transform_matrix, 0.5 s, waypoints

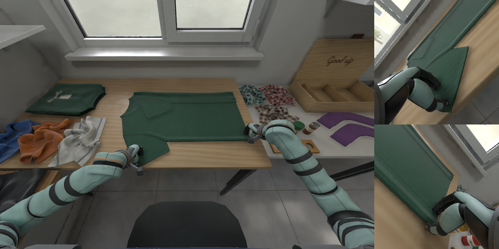R 460 -300 864, 1 0 -100, 100 0 1, 29, tips 12 19 104, 17 61 106, 3 61 105. L 347 210 863, 1 0 -100, -100 0 -1, 31, tips 13 -17 104, 18 -61 105, 3 -61 105. Base. Head 0 46. Camera 122 0 1387, 62 0 -78, 0 -100 0
right matrix: 0.002 1.000 0.007 0.460 1.000 -0.002 -0.002 -0.300 -0.002 0.007 -1.000 0.864; gripper: 0.029; thumb: 0.012 0.019 0.104; index: 0.017 0.061 0.106; middle: 0.003 0.061 0.105
left matrix: 0.002 -1.000 0.005 0.347 -1.000 -0.002 0.001 0.210 -0.001 -0.005 -1.000 0.863; gripper: 0.031; thumb: 0.013 -0.017 0.104; index: 0.018 -0.061 0.105; middle: 0.003 -0.061 0.105
base: 0.000 0.000 0.000
head: 0.000 0.800

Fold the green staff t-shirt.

right matrix: 0.002 1.000 0.000 0.465 1.000 -0.002 -0.002 -0.300 -0.002 0.000 -1.000 0.861; gripper: 0.013; thumb: 0.013 0.026 0.104; index: 0.018 0.050 0.105; middle: 0.003 0.052 0.105
left matrix: 0.002 -1.000 0.005 0.353 -1.000 -0.002 0.001 0.210 -0.001 -0.005 -1.000 0.861; gripper: 0.018; thumb: 0.013 -0.024 0.104; index: 0.018 -0.054 0.105; middle: 0.003 -0.053 0.105
